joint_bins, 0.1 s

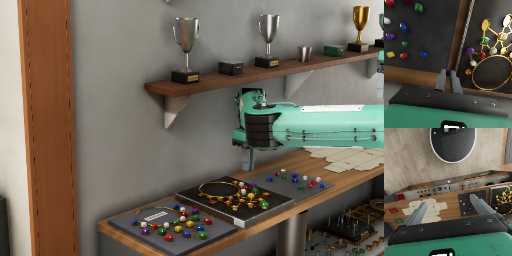R joints 111 41 -82 126 -64 98 -93, 402 -135 312, 0 0 -100, 0 100 0, 110. L joints 81 23 -87 71 82 -87 48, 707 127 62, 0 0 -100, 0 100 0, 12. Torso joints 592. Camera -387 1483 671, 68 -68 -27, -71 -71 2

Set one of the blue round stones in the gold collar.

128 128 128 128 128 128 128 255 127 134 129 130 128 128 124 0 128
